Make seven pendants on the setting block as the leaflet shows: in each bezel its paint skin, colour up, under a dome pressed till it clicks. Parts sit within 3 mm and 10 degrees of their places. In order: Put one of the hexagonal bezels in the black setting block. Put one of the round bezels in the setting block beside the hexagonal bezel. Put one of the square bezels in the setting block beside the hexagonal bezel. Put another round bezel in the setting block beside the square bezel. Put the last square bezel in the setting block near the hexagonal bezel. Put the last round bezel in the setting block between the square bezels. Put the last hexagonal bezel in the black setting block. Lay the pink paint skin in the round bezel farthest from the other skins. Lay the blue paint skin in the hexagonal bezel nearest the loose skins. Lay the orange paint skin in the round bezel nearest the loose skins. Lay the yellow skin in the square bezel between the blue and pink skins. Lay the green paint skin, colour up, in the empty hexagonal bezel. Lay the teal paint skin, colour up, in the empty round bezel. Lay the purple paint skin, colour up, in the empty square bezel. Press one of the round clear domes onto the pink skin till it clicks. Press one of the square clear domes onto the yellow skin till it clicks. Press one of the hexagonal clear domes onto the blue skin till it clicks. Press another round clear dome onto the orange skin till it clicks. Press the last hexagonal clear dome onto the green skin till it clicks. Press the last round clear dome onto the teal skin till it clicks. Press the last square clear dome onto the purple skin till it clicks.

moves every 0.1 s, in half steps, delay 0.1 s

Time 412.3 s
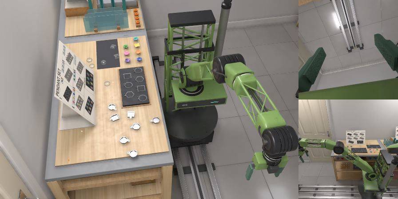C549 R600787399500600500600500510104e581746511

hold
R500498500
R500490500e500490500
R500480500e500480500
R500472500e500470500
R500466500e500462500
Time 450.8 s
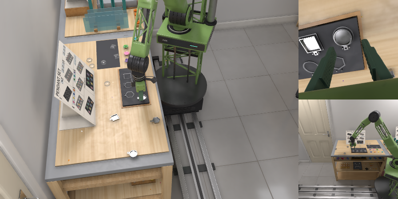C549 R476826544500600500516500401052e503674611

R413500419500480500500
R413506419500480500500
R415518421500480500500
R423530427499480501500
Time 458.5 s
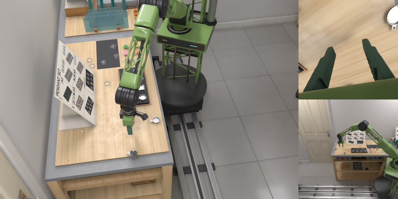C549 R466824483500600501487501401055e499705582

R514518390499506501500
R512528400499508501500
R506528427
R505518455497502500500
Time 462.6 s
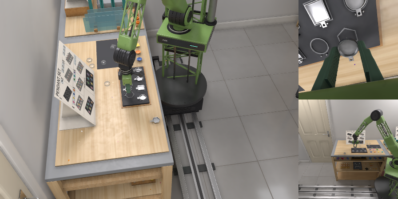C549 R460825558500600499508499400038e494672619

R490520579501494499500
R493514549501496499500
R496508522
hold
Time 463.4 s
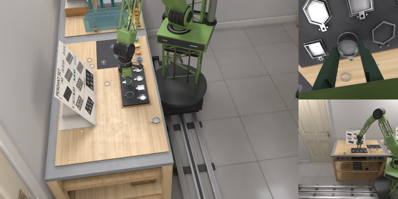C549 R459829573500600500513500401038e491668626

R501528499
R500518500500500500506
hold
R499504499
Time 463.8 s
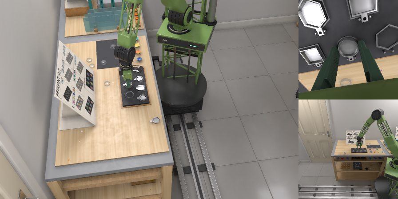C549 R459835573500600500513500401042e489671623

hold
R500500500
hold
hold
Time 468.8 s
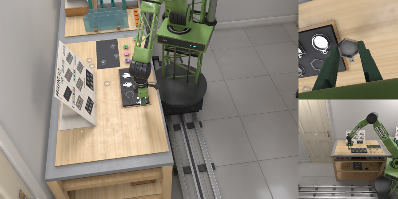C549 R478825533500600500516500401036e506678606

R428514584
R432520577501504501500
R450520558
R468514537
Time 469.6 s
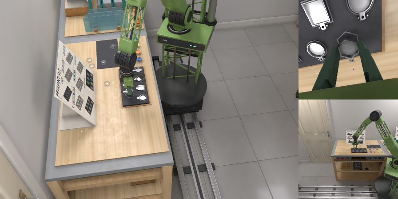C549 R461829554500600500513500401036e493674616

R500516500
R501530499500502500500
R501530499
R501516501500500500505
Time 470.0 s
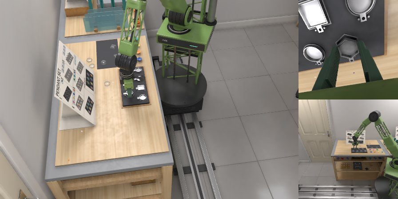C549 R461834554500600500512500401036e492676614

R500508500
hold
R500500500
hold
hold
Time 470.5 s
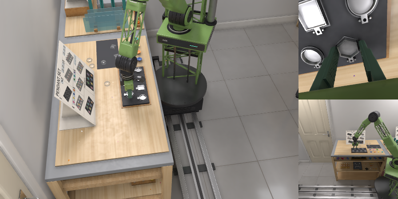C549 R461835554500600500512500401042e492677613

hold
R500486500
R500468500500500500508
R503434500500498500500
R506410500500494500500
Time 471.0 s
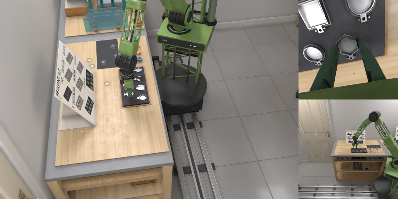C549 R461832554500600500512500401042e493675615

R514422501500494500500
R517452498500496500500
R511478498
hold
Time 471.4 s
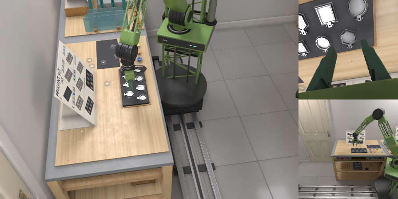C549 R464816554500600500516500401050e499667624

hold
hold
hold
B496498500
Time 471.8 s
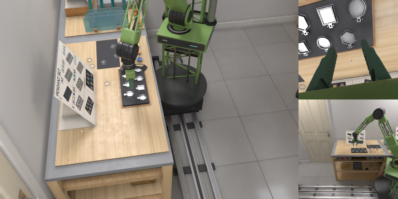C549 R464815554500600500516500401050e499666624

B487494499
B477488499
B469483498
B461480497
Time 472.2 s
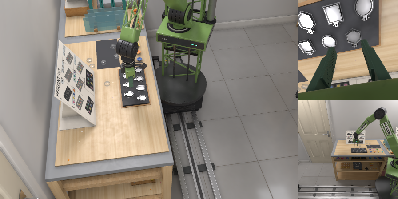C549 R463815560500600500516500401050e498666630

R501500499500498500500 B454477497
R500498500 B449473497
B446471497
B443470497
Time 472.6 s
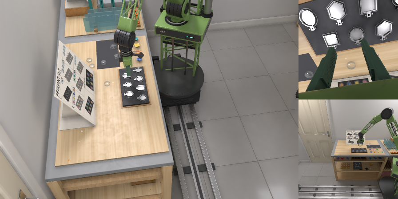C549 R459815583500600500516500401050e495667652

B442469497
B443469496
B445470496
B448472497
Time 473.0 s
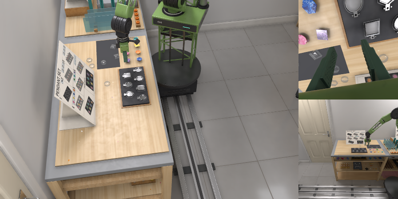C549 R454815613500600500515500401050e490667682

B453474497
B459477497
B466481498
B473485499
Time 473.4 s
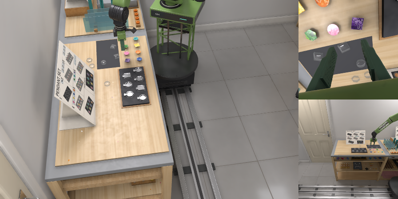C549 R449815638500600500514500401050e486667706

B482490499
B491495499
hold
hold
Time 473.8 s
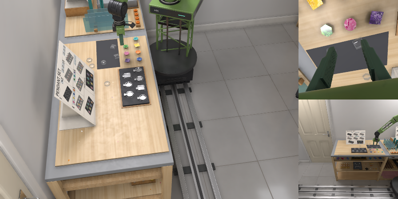C549 R447815648500600500513500401050e484666717

hold
hold
R503504500
R516530497500502500500
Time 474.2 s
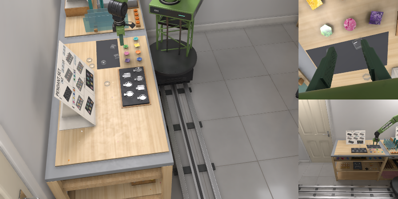C549 R447815648500600500513500401050e484667716

R530556492500504500500
R530566492500504500500
R520560495500504500500
R509536498
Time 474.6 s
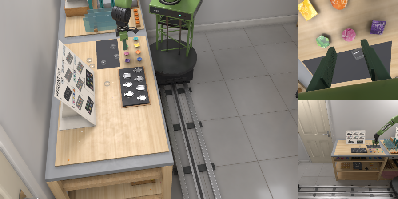C549 R452825646500600500511500401050e484671710

R501512499
hold
R500500500
R500502500
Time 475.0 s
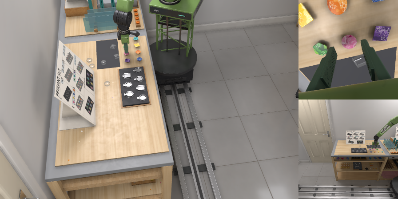C549 R453830646500600500510500401050e483673707

R501518499
R500534497
R500536497
R500524500
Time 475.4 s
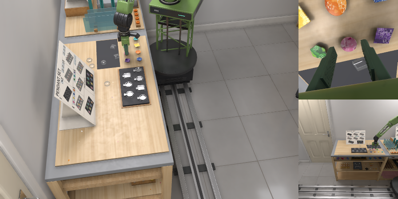C549 R453834646500600500510500401050e482675704

R501512501
hold
R500500500
R500500500500500500482
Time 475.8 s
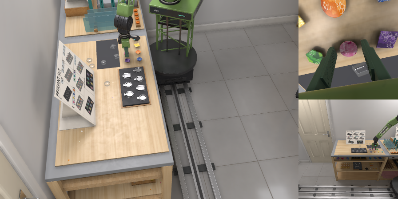C549 R453837646500600500510500401050e481677702

hold
R500502500
hold
hold
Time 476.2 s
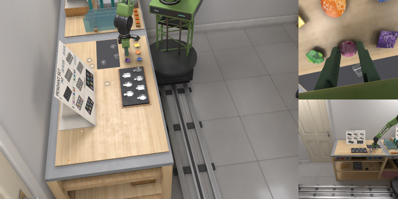C549 R453837646500600500510500401033e481677702

hold
R500488500
R500472497
R504452483
R512442462
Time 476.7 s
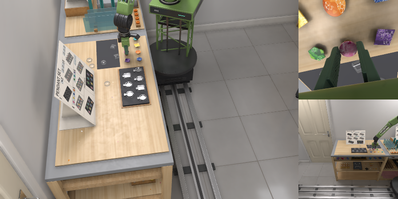C549 R453833645500600500510500401033e482676704

R523454428
R530476400
R534494386
R537496386
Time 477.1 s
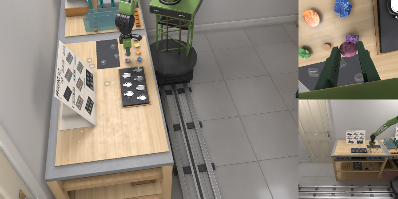C549 R458825627500600501510501401033e488676701

R537500386
R535502384499498499500
R535502384
R535502384
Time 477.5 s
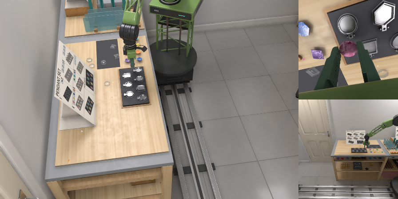C549 R465824601500600501511501401033e492686688

R535502384
R537502386499498501500
R537502386
R535504384
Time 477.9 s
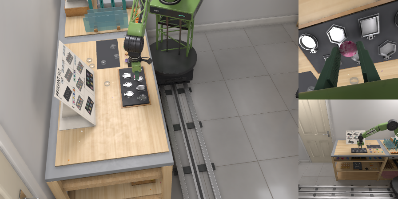C549 R473824575500600501512501401033e497700673

R532514387
R532520398
R524518425
R514514453
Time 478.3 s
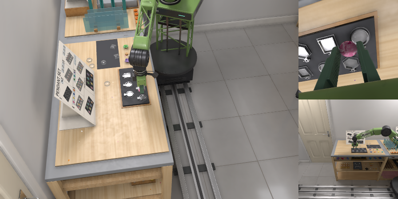C549 R479827552500600501512501401033e501720658

R505506476
R502504493
hold
hold
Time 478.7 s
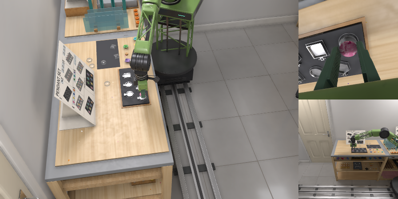C549 R480828547500600500512500401033e502727654

R499516499499498499500
R499528499
R497528500
R500518500500500500509
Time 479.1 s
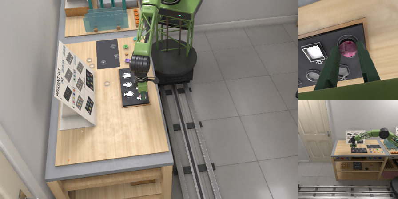C549 R480833547501600500513500401033e501728653

R500508500
R500504500
hold
R500502500
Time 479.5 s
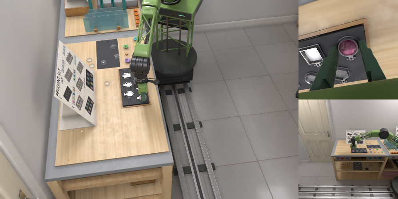C549 R480834547500600500513500401042e501729653

hold
hold
R500486500
R501472504500500500506
R497460524500498500500
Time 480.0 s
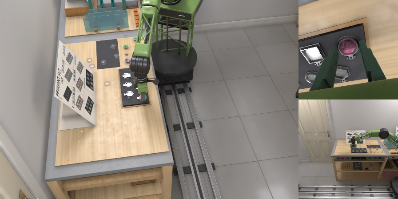C549 R480832547500600500513500401042e501729653

R495458548500494500500
R492466577500490500500
R491482600500486500500
R486494610500484500500
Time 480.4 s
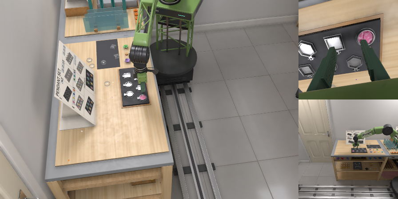C549 R479825560500600499518499402048e501715661

R486496613501484501500
R487500611503484500500
R490498611501484499500
R487498611501484499500
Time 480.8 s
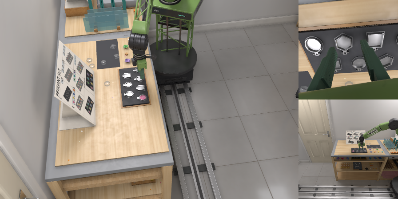C549 R477825585500600499531499405048e500696675

R487498611501484501500
R486504610501484501500
R489506610501484499500
R489516607501484499500
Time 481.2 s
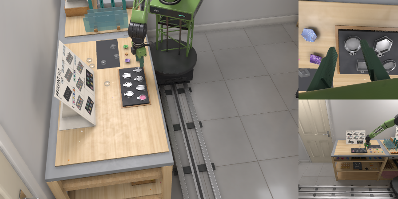C549 R475825610500600499542499409048e499683689

R489522599503484500500
R492520572501488501500
R494516544500494500500
R498510521
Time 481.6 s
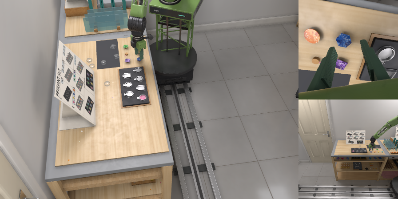C549 R474829629500600499551499414048e497676698

hold
hold
hold
R499518499
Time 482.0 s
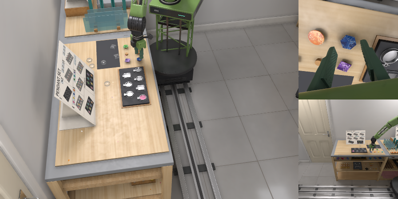C549 R474830631500600499552499414048e496675699

R499536499501498501500
R499536499
R501524499
R500512500
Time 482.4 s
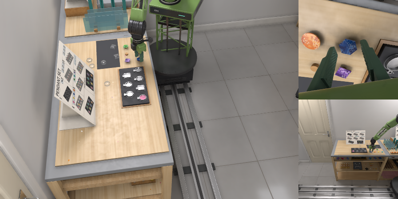C549 R474836631500600500552500415048e495679695

R500506500
hold
R500500500500500500482
hold
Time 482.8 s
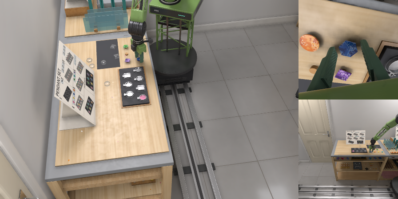C549 R474837631500600500552500415048e495680694

hold
hold
hold
hold
R500486500
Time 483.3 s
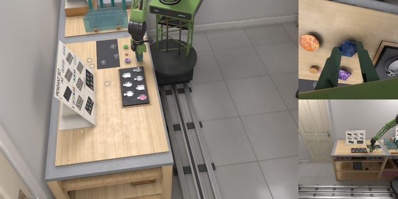C549 R474837631500600500552500415032e495680694

R500470497
R501452483499504499500
R502446463500510500500
R505458431500520500500
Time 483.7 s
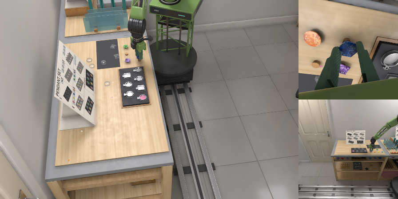C549 R474831629500600500551500414032e496677697

R508476401501526499500
R506492387501528499500
R507500386500530500500
R507512388499530501500
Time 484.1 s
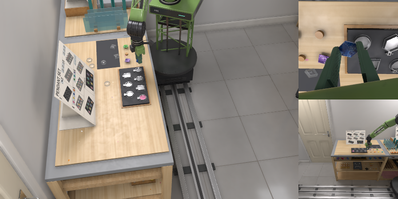C549 R474824609500600501535501406031e498682690

R506520397499528501500
R505520422497522500500
R502514452497514500500
R501506477
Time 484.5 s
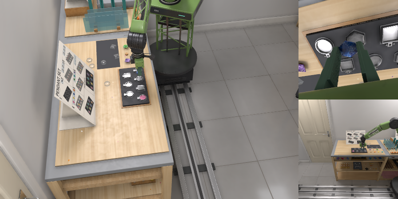C549 R475828588500600501515501401031e498695677

hold
hold
hold
R499518501
